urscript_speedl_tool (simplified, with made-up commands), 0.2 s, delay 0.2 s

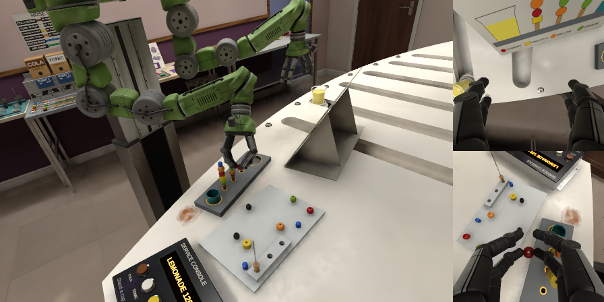R -25 454 650, -15 84 -52, -95 1 30, 14, tips 19 -15 146, 18 15 146, -18 16 147, -18 -17 148. L 258 354 1103, 0 100 0, -79 0 -62, 126, tips 18 74 147, 18 -74 147, -18 -74 147, -18 74 147. Base. Camera 595, -7 52 85, 99 14 0

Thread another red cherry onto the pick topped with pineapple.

right: speedl(in_tool([-0.004, 0.090, -0.050, -0.10, 0.01, 0.15]), a=5)
right: rq_move(226)
right: set_thumb([0.000, 0.000, 0.000])
right: set_index([0.000, 0.000, 0.000])
right: set_middle([0.000, -0.008, -0.006])
right: set_ring([0.000, 0.005, -0.003])
left: speedl(in_tool([0.000, 0.000, 0.000, 0.00, 0.00, 0.00]), a=5)
left: rq_move(0)
left: set_thumb([0.000, 0.000, 0.000])
left: set_index([0.000, 0.000, 0.000])
left: set_middle([0.000, 0.000, 0.000])
left: set_ring([0.000, 0.000, 0.000])
set_base([0.000, 0.000, 0.00])
